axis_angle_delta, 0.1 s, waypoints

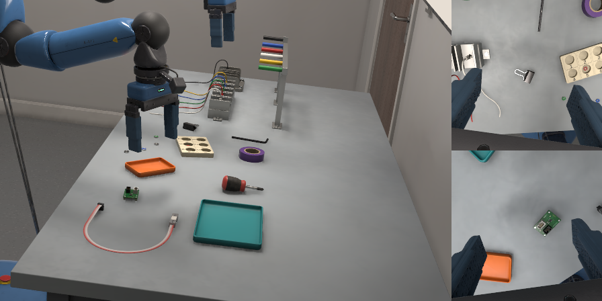R 499 -372 134, 10 1 -100, -66 -75 -7, 94. L 646 117 252, 12 -5 -99, -33 -94 1, 94. Camera 541 -1830 646, 7 94 -34, 99 -4 11

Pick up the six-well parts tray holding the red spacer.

right position: 0.0 0.0 -3.9
left position: 0.1 0.0 -4.0
